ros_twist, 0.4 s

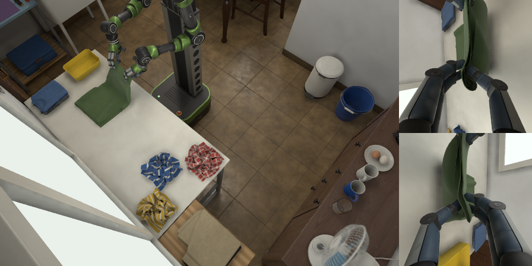R 437 -68 438, 68 44 -58, 61 11 79, 0, tips 0 -12 145, 12 6 146, -12 5 147. L 437 65 438, 68 -44 -59, -60 11 -79, 0, tips 0 10 146, 12 -7 147, -12 -7 148. Base. Camera 851 1135 1827, -29 -31 -91, -68 73 -3

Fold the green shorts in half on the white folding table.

right_twist: {linear: {x: 0.000, y: 0.000, z: 0.000}, angular: {x: 0.00, y: 0.00, z: 0.00}}
right_gripper: {position: 0.000}
right_thumb: {thumb_x: 0.000, thumb_y: 0.000, thumb_z: 0.000}
right_index: {index_x: 0.000, index_y: 0.000, index_z: 0.000}
right_middle: {middle_x: 0.000, middle_y: 0.000, middle_z: 0.000}
left_twist: {linear: {x: 0.000, y: 0.001, z: 0.002}, angular: {x: 0.00, y: 0.00, z: 0.00}}
left_gripper: {position: 0.000}
left_thumb: {thumb_x: 0.000, thumb_y: 0.000, thumb_z: 0.000}
left_index: {index_x: 0.000, index_y: 0.000, index_z: 0.000}
left_middle: {middle_x: 0.000, middle_y: 0.000, middle_z: 0.000}
cmd_vel: {linear: {x: 0.000, y: 0.000}, angular: {z: 0.000}}
